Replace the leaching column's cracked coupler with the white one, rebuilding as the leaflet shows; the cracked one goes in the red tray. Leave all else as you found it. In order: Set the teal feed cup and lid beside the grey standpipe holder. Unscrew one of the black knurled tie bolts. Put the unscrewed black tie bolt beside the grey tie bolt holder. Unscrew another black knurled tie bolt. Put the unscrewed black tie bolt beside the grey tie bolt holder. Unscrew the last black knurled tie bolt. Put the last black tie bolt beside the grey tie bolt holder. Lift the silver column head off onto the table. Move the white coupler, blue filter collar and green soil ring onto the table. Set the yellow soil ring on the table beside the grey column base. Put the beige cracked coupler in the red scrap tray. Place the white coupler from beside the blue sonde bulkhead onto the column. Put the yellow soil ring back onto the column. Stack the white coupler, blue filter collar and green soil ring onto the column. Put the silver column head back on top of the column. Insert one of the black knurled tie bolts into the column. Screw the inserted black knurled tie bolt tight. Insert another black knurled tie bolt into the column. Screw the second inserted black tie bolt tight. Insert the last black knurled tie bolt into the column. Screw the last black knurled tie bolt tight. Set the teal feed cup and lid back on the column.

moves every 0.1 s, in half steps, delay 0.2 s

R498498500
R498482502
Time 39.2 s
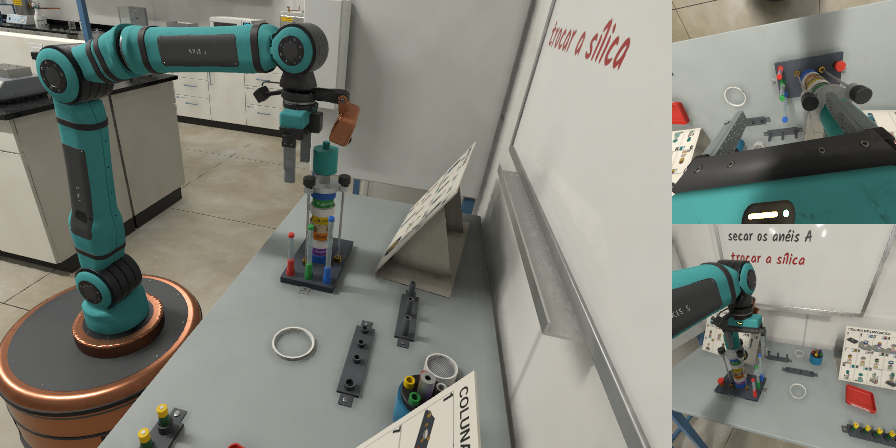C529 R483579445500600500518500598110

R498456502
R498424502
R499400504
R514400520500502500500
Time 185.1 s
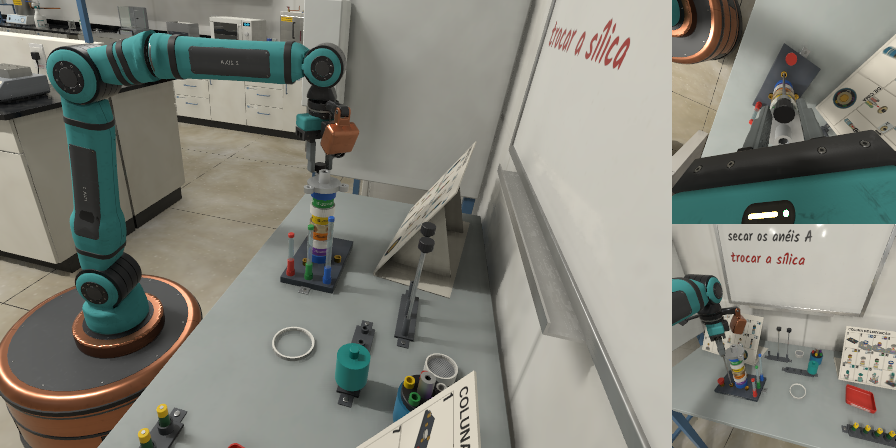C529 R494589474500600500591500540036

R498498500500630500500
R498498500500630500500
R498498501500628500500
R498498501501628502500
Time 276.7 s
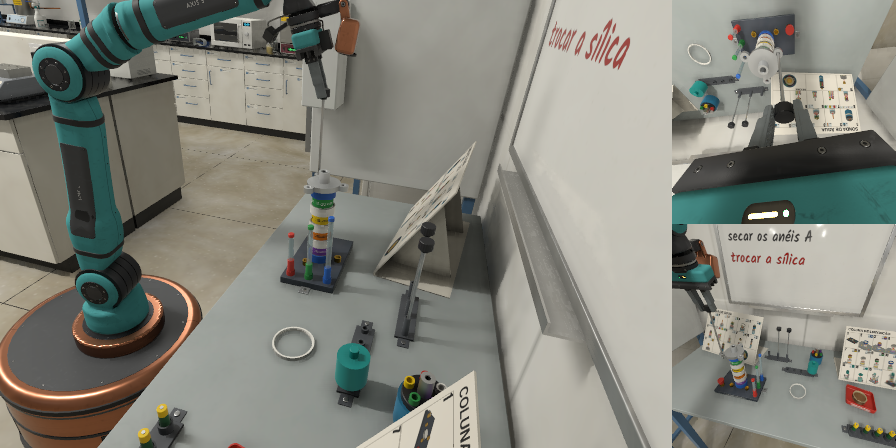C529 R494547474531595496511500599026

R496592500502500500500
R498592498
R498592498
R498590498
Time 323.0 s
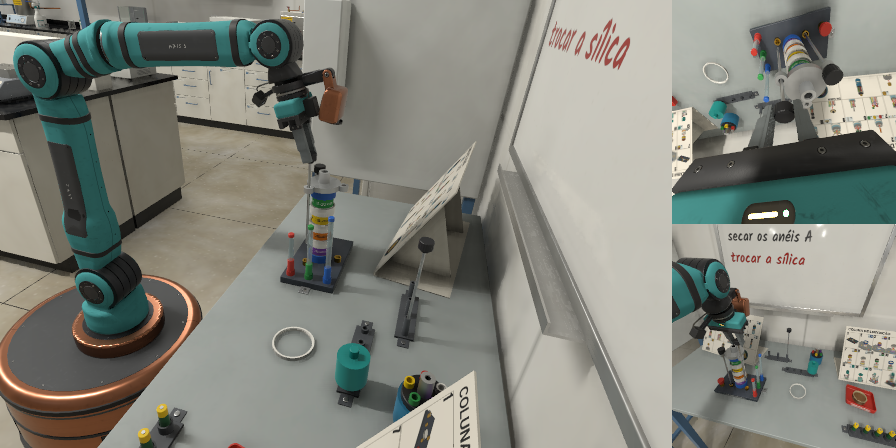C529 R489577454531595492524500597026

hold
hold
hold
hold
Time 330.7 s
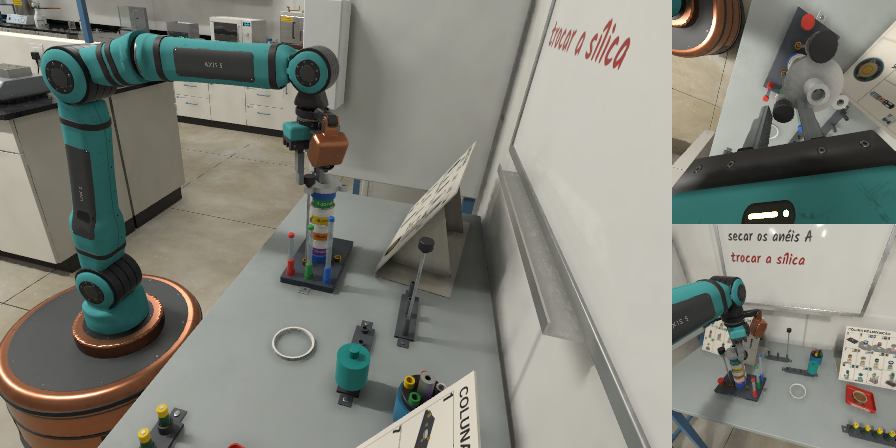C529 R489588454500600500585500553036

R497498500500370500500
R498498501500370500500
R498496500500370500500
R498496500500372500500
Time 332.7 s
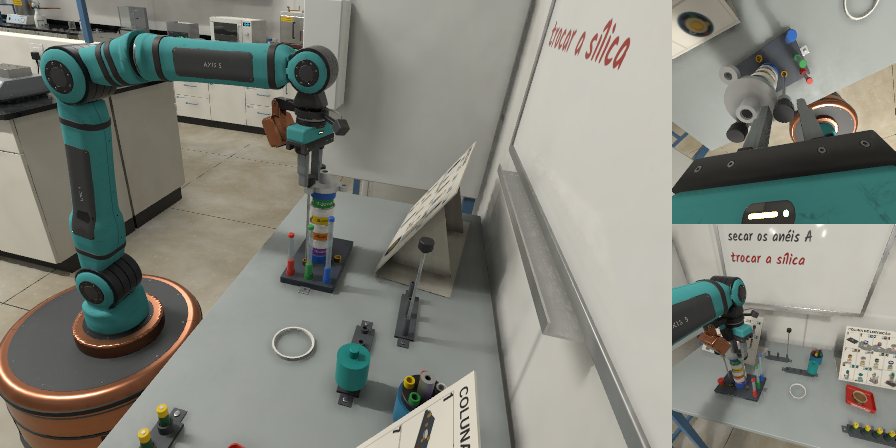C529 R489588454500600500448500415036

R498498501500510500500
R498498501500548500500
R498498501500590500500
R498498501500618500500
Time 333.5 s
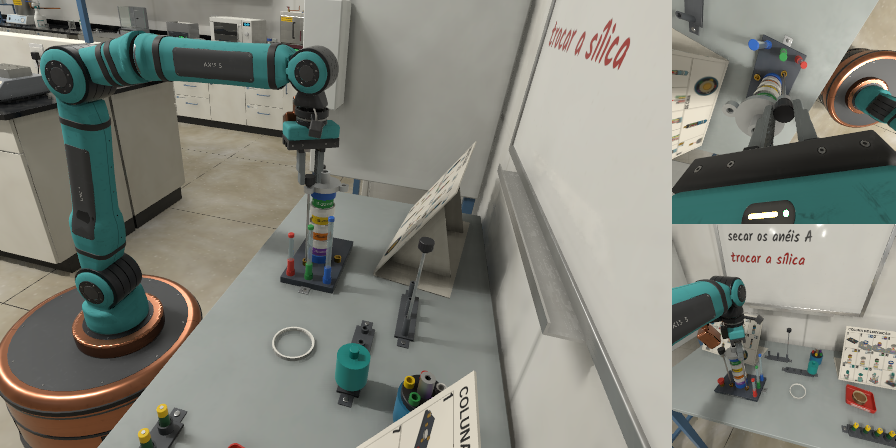C529 R489588454500600500404500473026

R498498500500628500500
R498498500500630500500
R498498501500630500500
R498498501500630500500
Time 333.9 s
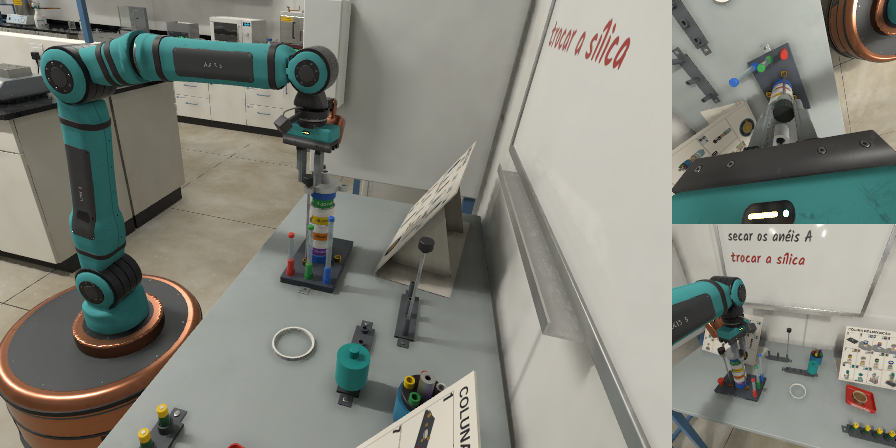C529 R489589454500600500414500551026

R497498500500630500500
R497498501500630500500
R497498501500630500500
R498498502500630500500
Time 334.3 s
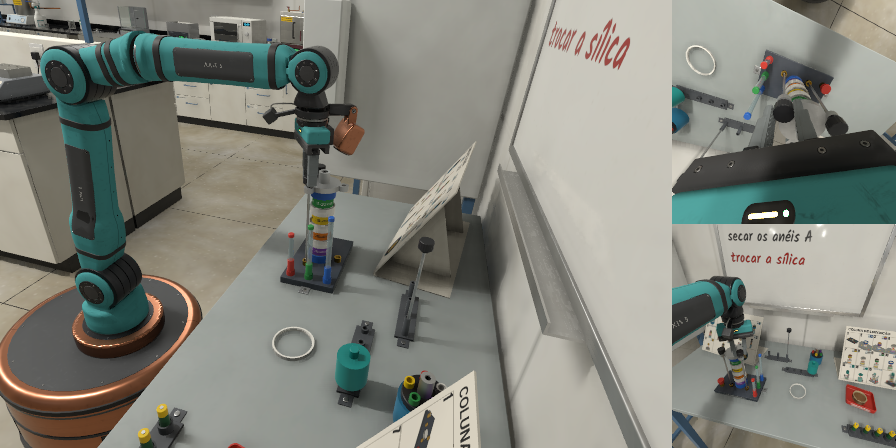C529 R489589454500600500478500597026

R498498500500630500500
R498498501500628500500
R498498501500628500500
R498498501500630500500
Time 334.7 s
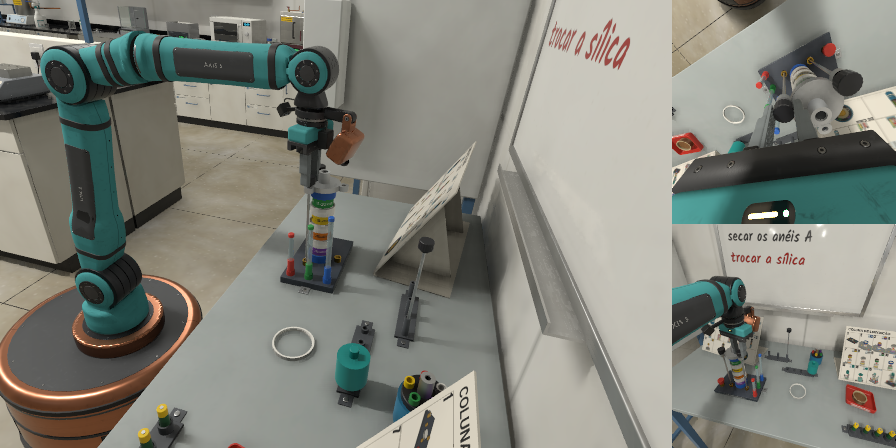C529 R489589454500600500555500583026

R499498502500630500500
R497498501500630500500
R498498501500630500500
R498498502500630500500
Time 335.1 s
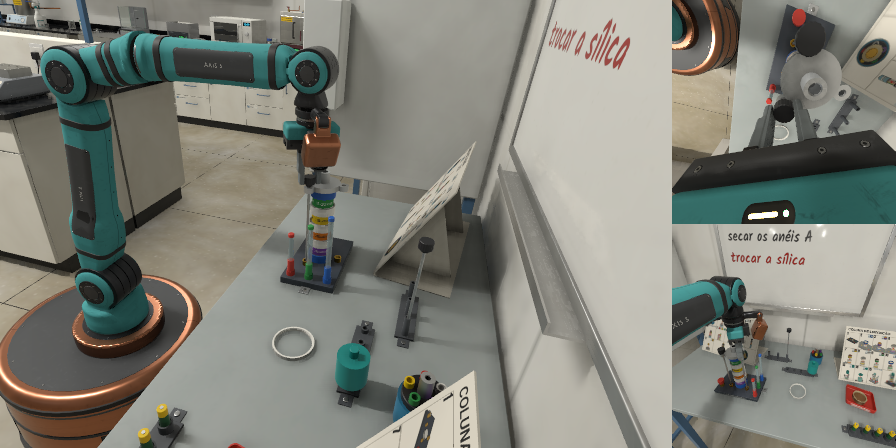C529 R489589454500600500598500518026

R498498502500630500500
R498498501500628500500
R498498501500628500500
R499498501500630500500
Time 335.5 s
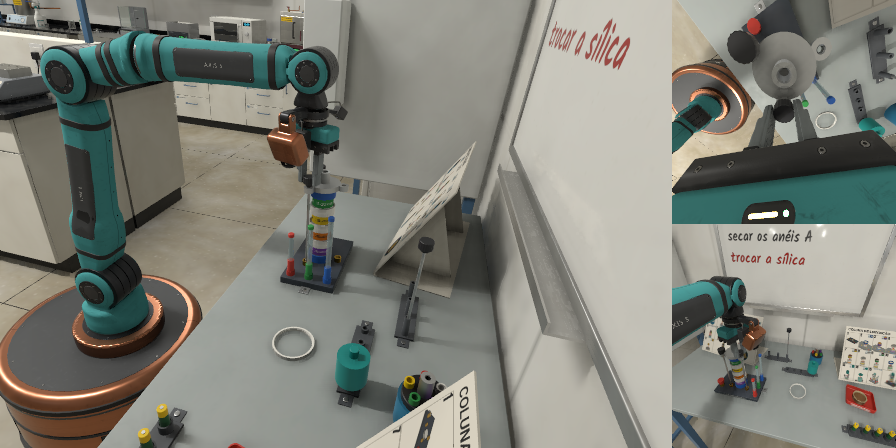C529 R489589454500600500581500441026

R499498502500622500500
R499498502500584500500
R498498501500542500500
hold
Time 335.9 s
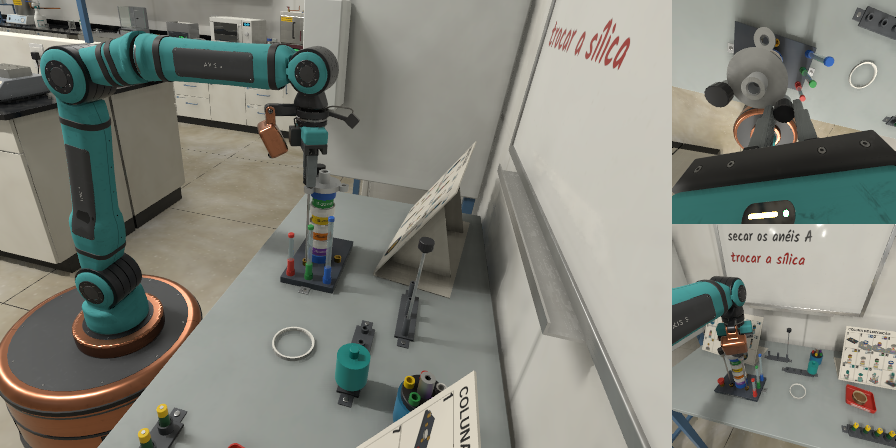C529 R489589454500600500516500401026

hold
hold
R498498502500498500510
R498498502500490500500
R498498502500452500500
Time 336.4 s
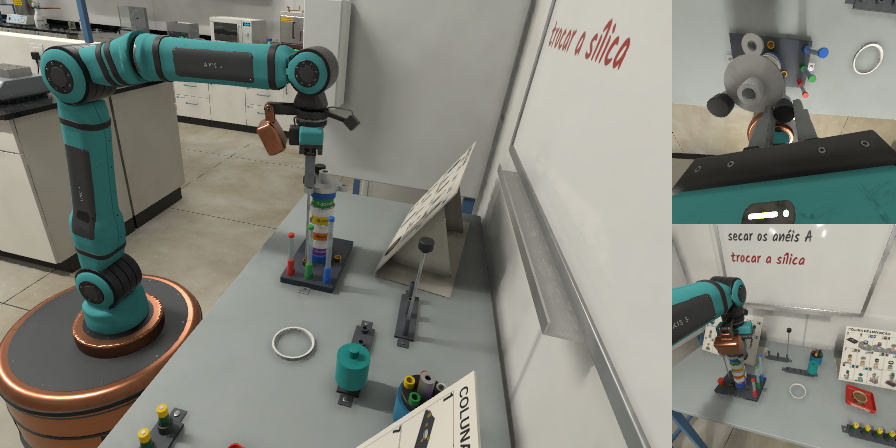C529 R489589454500600500506500400026

R498498500500412500500
R498496500500382500500
R498496499500372500500
R499498502500370500500
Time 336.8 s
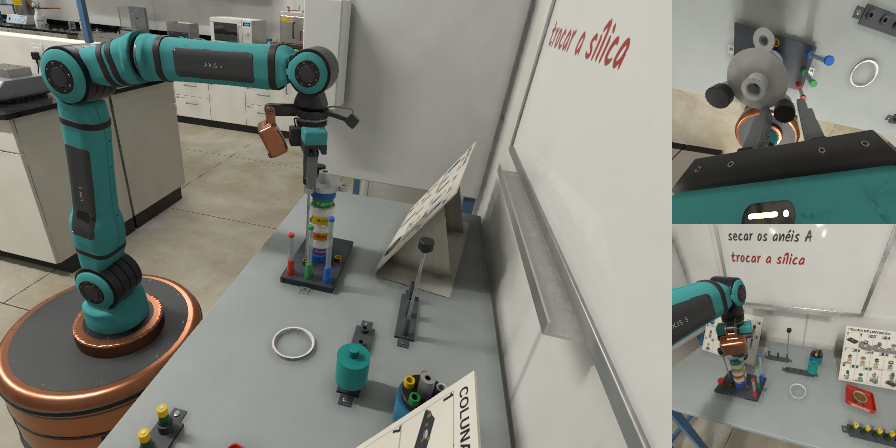C529 R489589454500600500530500405036

R499498502498370499500
R498498501499370498500
R498496501499370498500
R498498501500372500500
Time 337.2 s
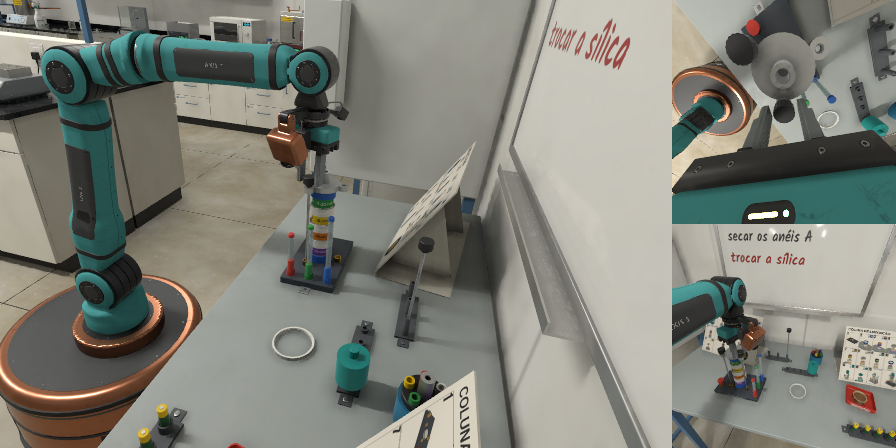C529 R489589454499600500590501456036

R498498500500372500500
R496498499500372500500
R497498501501370498500
R497498501501370498500
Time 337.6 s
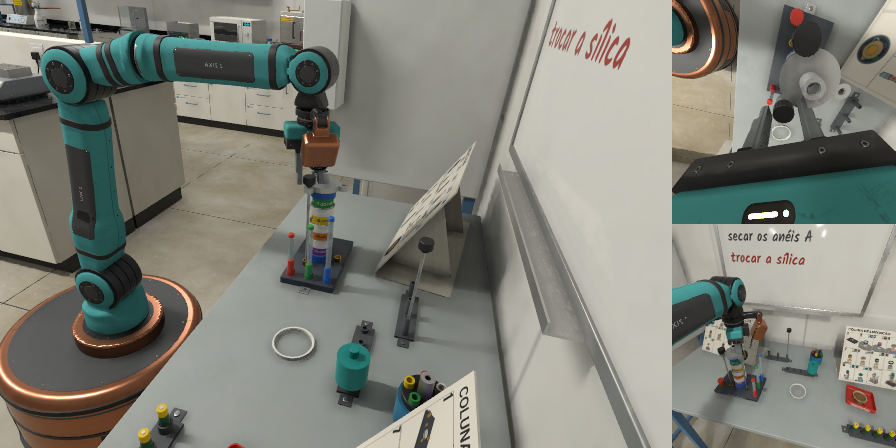C529 R489589454500600500594500534036

R499498501500370500500
R497498500500370500500
R498498501500370500500
R498496500500372500500
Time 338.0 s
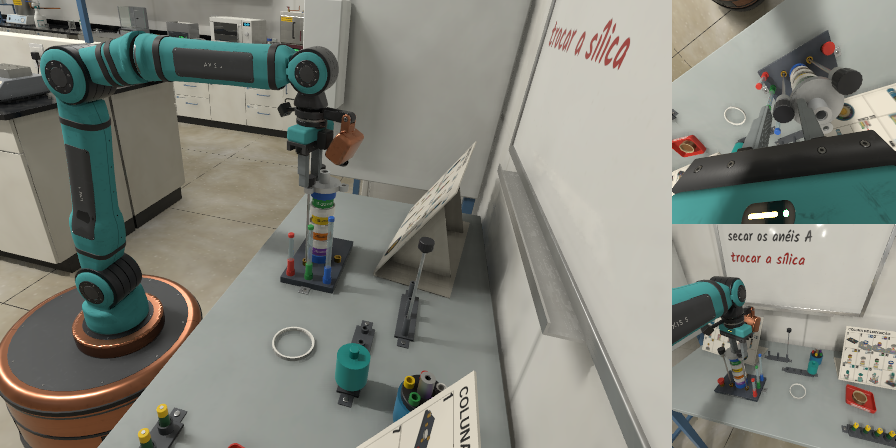C529 R489589454500600500540500592036

R498496500500372500500
R498498502500372500500
R497498501500370500500
R497498501500370500500
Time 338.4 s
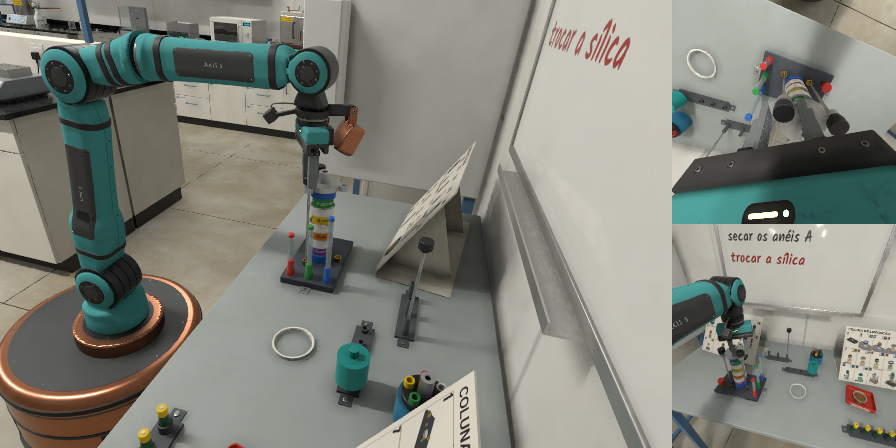C529 R489589454500600500462500592036

R497498500500370500500
R497498499500370500500
R498498501500370500500
R498498500500372502500
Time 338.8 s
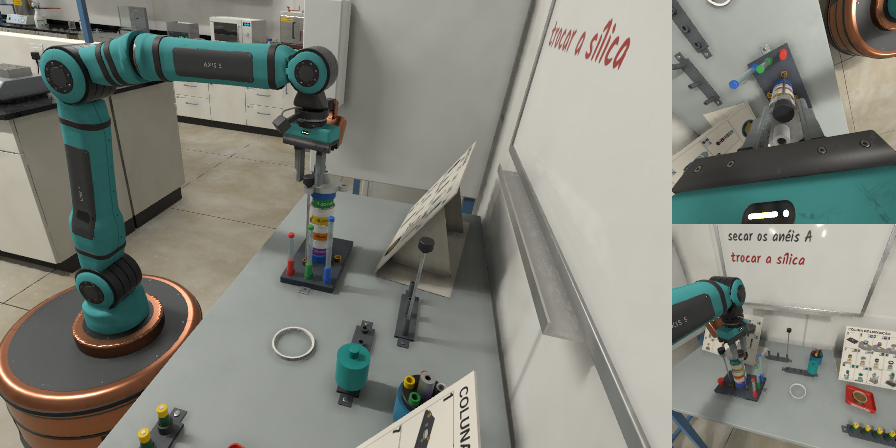C529 R489589454500600500407500536036

R498498500500372502500
R500498500500372500500
R499496502500378500500
R499496502500414500500
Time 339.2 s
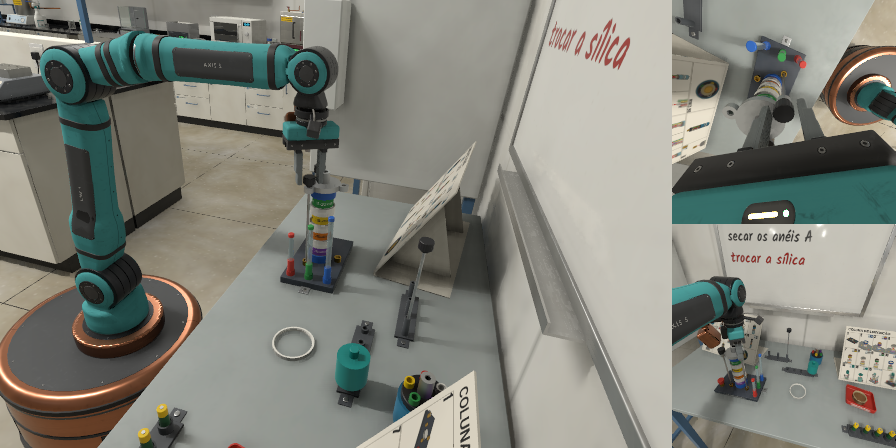C529 R489589454500600500409500458036

hold
hold
hold
hold
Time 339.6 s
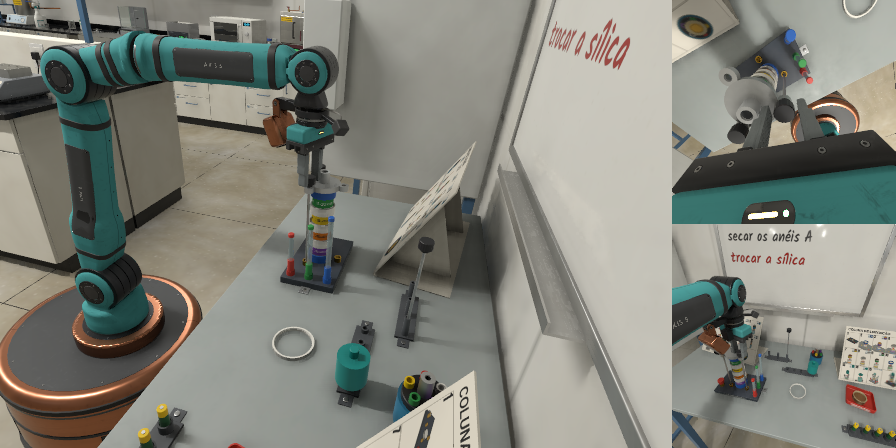C529 R489589454500600500447500415036

R498498501500502500482
R498498501500510500500
R498498501500546500500
R498498501500588500500
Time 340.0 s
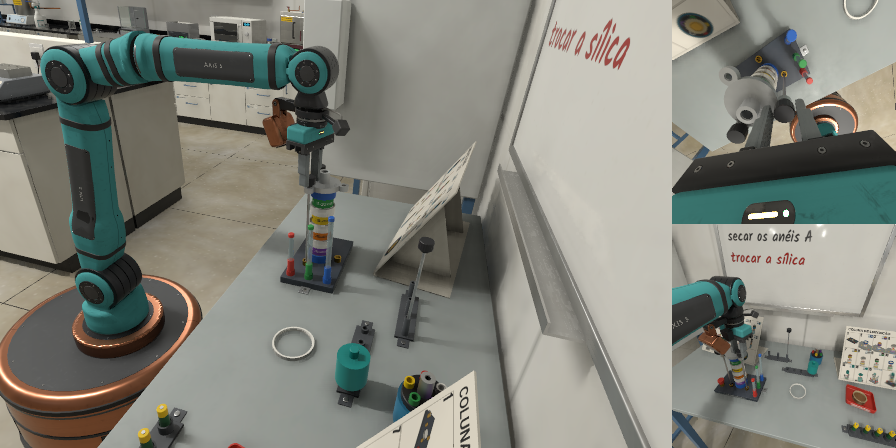C529 R489589454500600500447500415027

R498498501500618500500
R499498501500628500500
R497498501500630500500
R497498501500630500500
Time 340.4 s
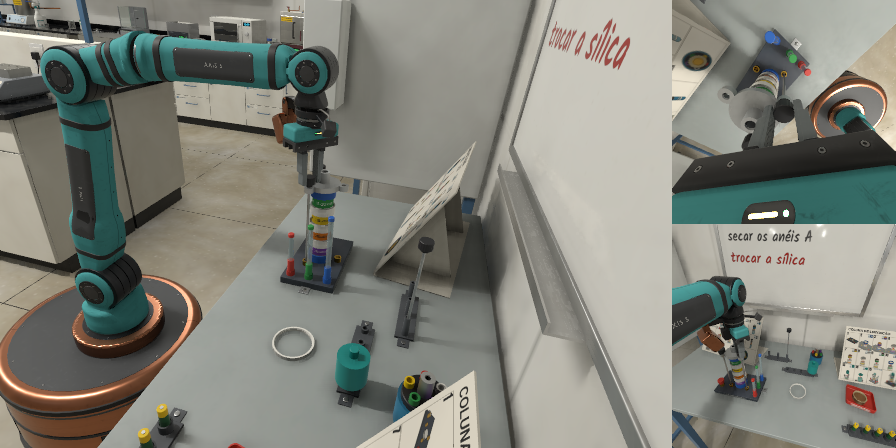C529 R489589454500600500416500446027

R498498502500630500500
R498498502500628500500
R499498502500628500500
R498498501500628500500
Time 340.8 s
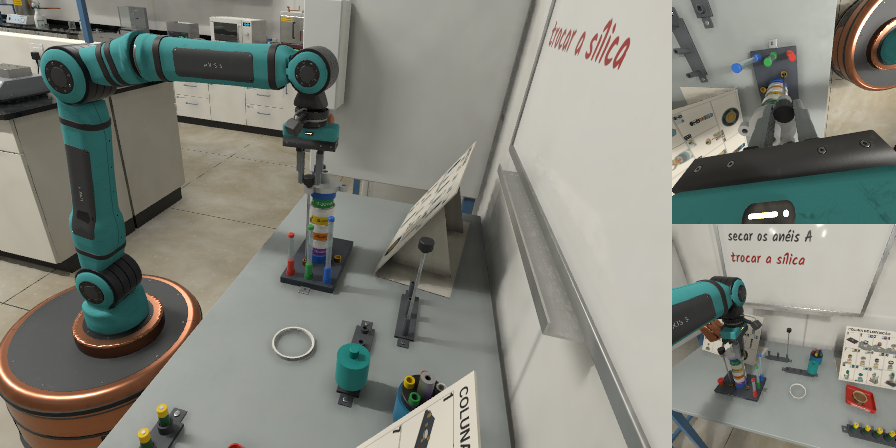C529 R489589454500600500403500523027

R498498501500630500500
R499498501500630500500
R499498502500630500500
R497498501500630500500
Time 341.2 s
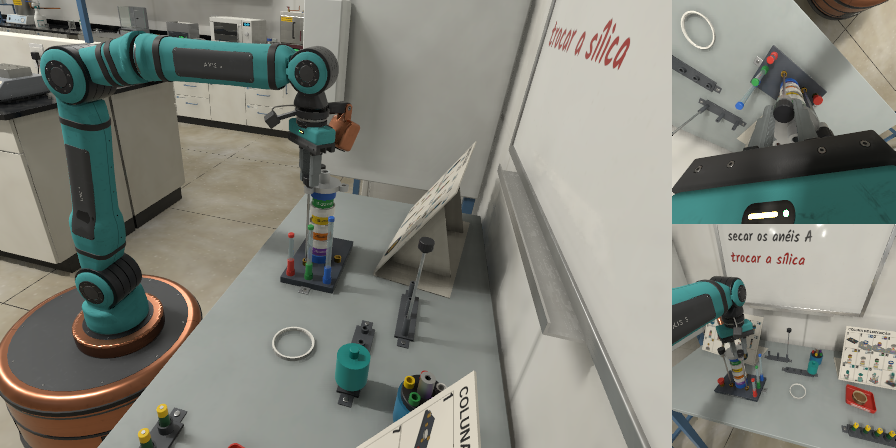C529 R489589454500600500449500586027

R498498502500630500500
R498498502500630500500
R498498501500628500500
R498498501500628500500
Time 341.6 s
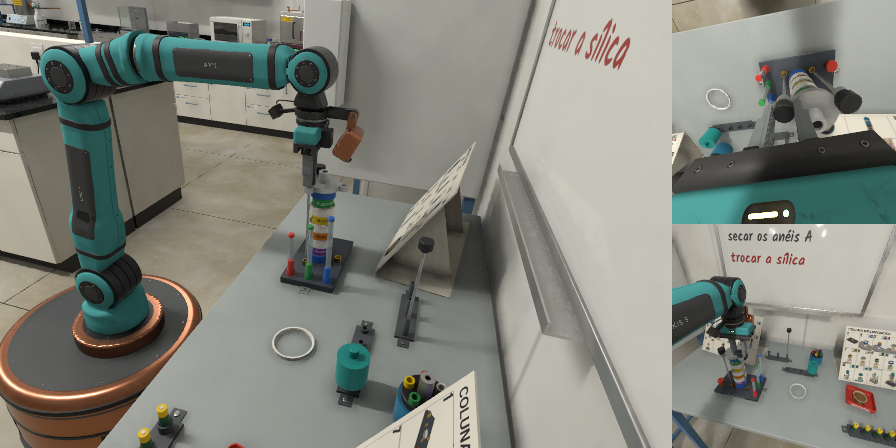C529 R489589454500600500528500596027

R498498501500630500500
R499498502500630500500
R497498501500630500500
R498498501500628500500
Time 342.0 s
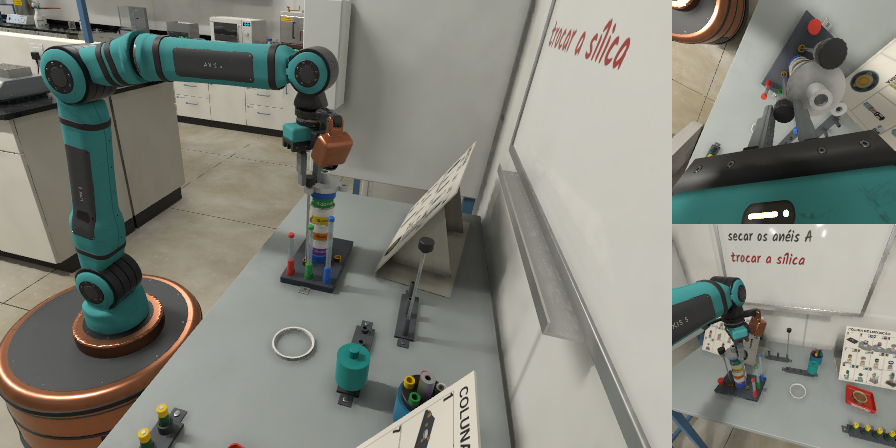C529 R489589454500600500588500547027

R498498500500630500500
R498498500500630500500
R498498501500630500500
R498498501500628500500
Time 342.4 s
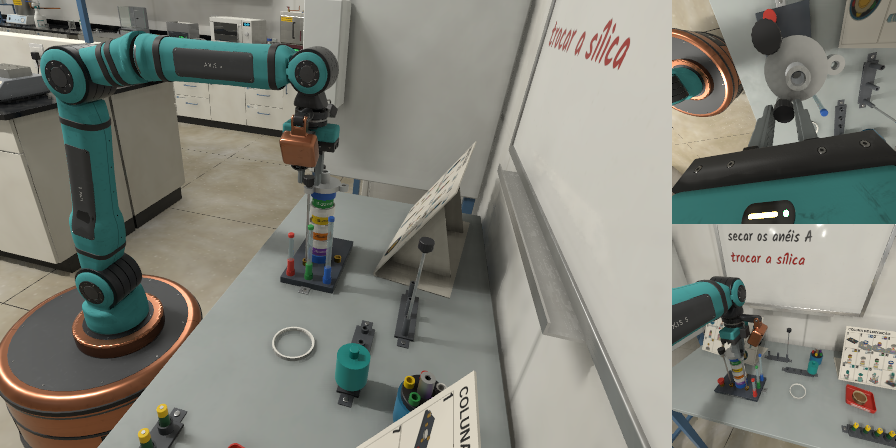C529 R489589454500600500595500468027

R499498501500628500500
R497498500500622500500
R497498501500586500500
hold
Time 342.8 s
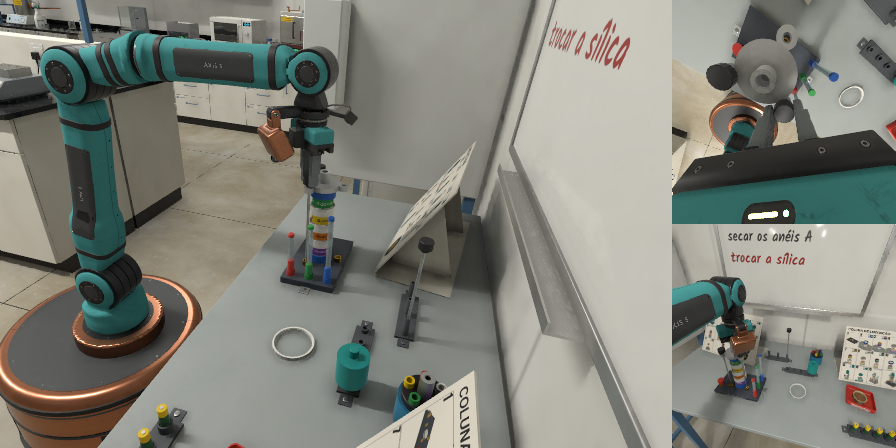C529 R489589454500600500543500410027

hold
hold
hold
R498498502500500500510
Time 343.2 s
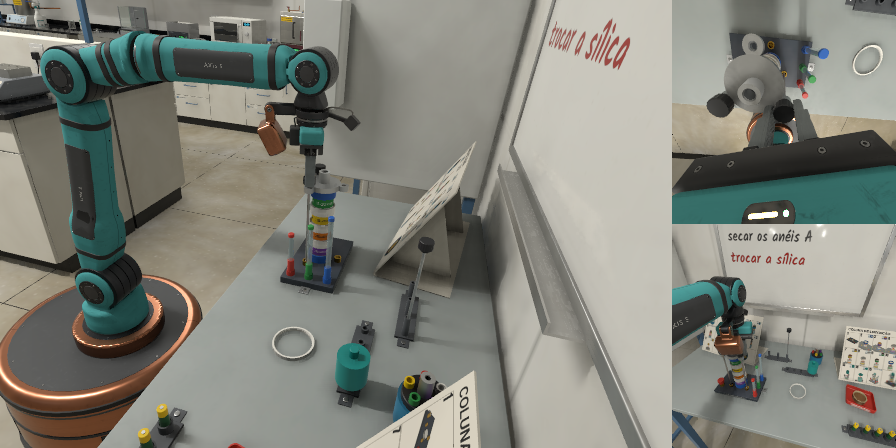C529 R489589454500600500506500400027

R498498502500490500500
R498498502500454500500
R498498500500412500500
R498498500500382500500
R498498499500372500500
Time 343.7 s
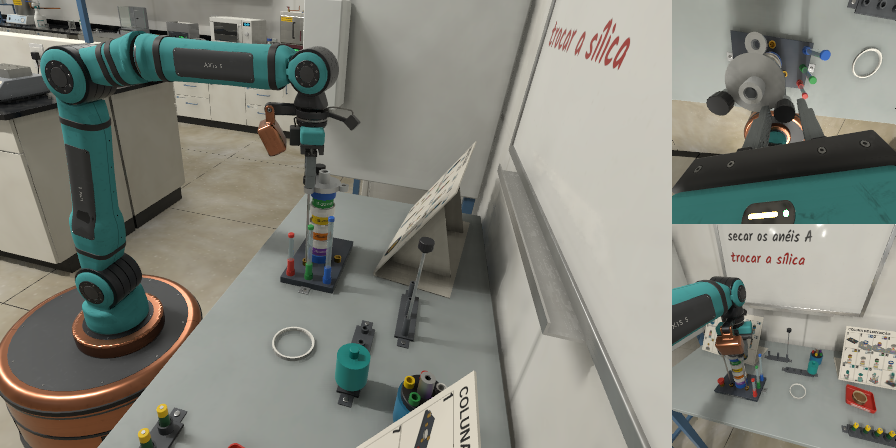C529 R489589454500600500515500401037

R497498501500370500500
R497498500500370500500
R498498501499370498500
R498498501499370498500
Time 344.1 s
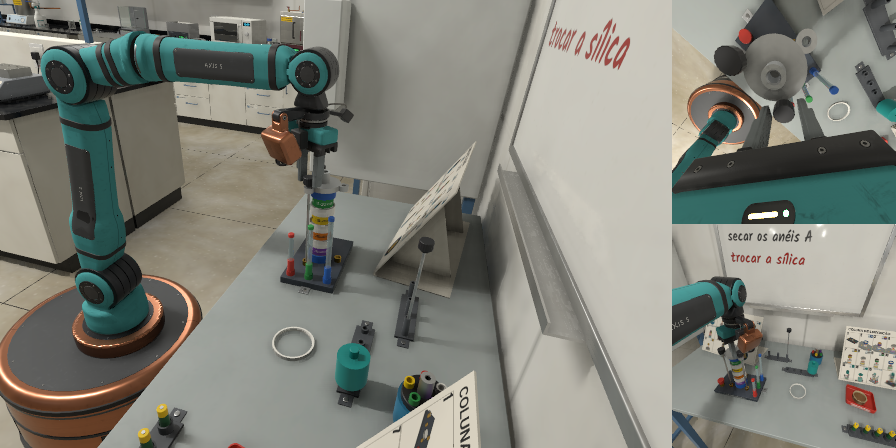C529 R489589454500600500579500439037

R498496501499372498500
R498496500500372500500
R498498502500372500500
R497498501500370500500
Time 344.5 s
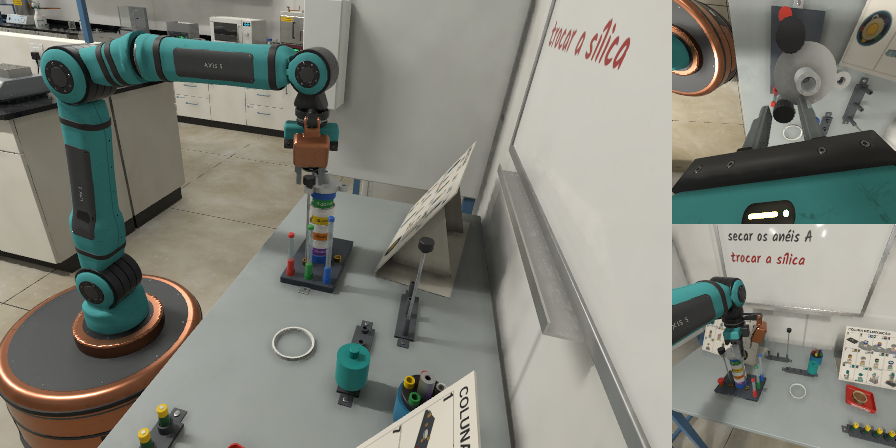C529 R489589454500600500599500515037

R497498501500370500500
R497496500500370500500
R498498501502372499500
R498498501502372499500
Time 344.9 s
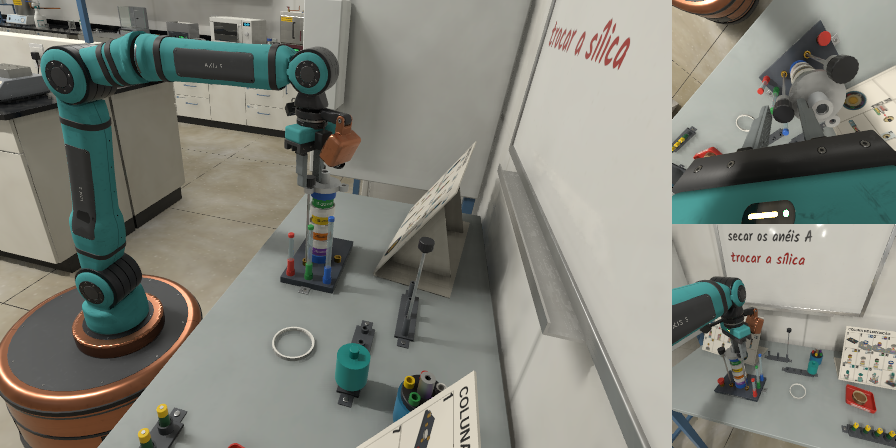C529 R489589454500600500558500582037

R498498500500372500500
R498498500500370500500
R498498502500370500500
R497498501500370500500
